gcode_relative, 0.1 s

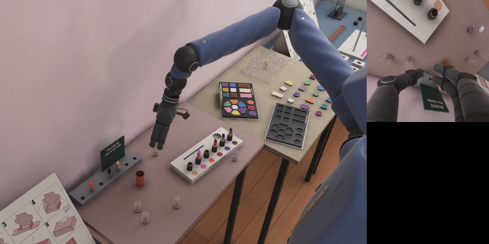R 763 -71 128, 9 29 -95, -42 88 23, 21, tips 0 -22 176, 15 21 178, -15 21 178. Camera 105 819 1211, 39 -64 -66, -83 -56 4

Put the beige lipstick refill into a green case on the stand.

G91 G1 X14.9 Y20.2 Z0.3 A-0.2 B-0.4 C-3.6 S21.0
